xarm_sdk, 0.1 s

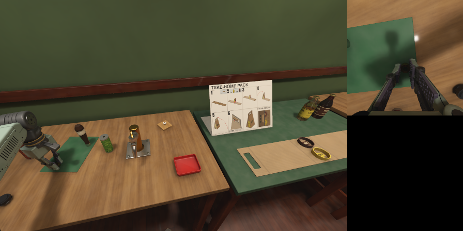R 709 427 823, 0 0 -100, -93 37 0, 20. Base. Camera 241 -19 1362, 78 -18 -60, -22 -98 0
arm.set_servo_cartesian([708.8, 427.0, 823.4, -179.9, 0.2, -111.8])
arm.set_gripper_position(143)
base.move(0.0, 0.0, 0.0)

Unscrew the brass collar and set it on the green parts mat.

arm.set_servo_cartesian([708.8, 427.1, 823.4, -180.0, 0.1, -111.7])
arm.set_gripper_position(0)
base.move(0.0, -0.1, 0.0)
